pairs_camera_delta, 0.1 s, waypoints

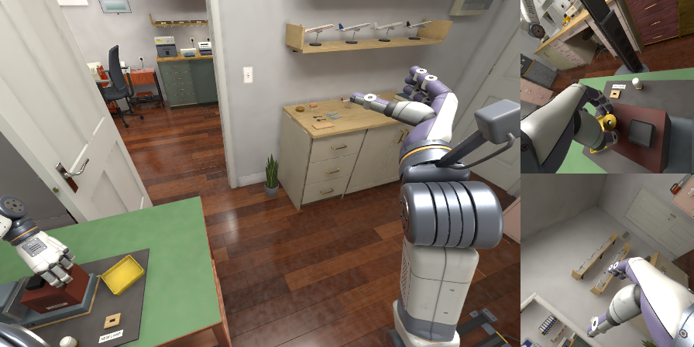R 210 -143 352, -42 -70 58, 90 -40 17, 96, tips 15 -12 123, 21 106 124, 4 106 125, -13 107 122, -28 104 102. L -581 296 617, 0 77 63, -85 -33 41, 35, tips 15 -22 125, 24 -72 125, 6 -71 125, -10 -40 66, -21 -39 60. Base. Camera 777, 0 -77 -63

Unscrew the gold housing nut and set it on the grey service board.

R: position x=+1 y=+0 z=+2 | L: position x=+0 y=+0 z=+1 rotation rx=+0.0 ry=-0.1 rz=-0.2 grip=-9 thumb thumb_x=+0 thumb_y=-5 thumb_z=+0 index index_x=+0 index_y=+4 index_z=+0 middle middle_x=+0 middle_y=+5 middle_z=+0 ring ring_x=+0 ring_y=+1 ring_z=+0 little little_x=+0 little_y=+0 little_z=+0 | base forward=+0 left=+0 turn_left=+0.0
